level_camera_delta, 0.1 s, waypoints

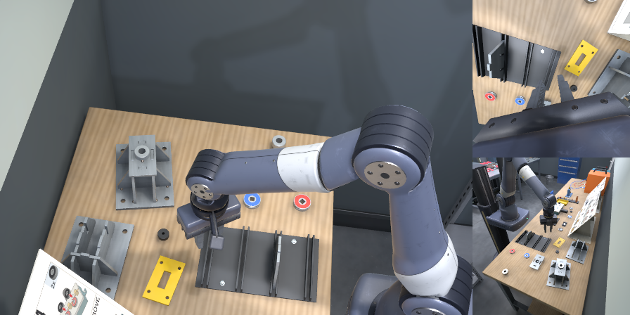R 10 1141 618, 0 100 0, -89 0 -45, 28. Base. Camera 2092, 5 81 58, 100 -6 0

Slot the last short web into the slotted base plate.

R523500502500511500500 B500500500
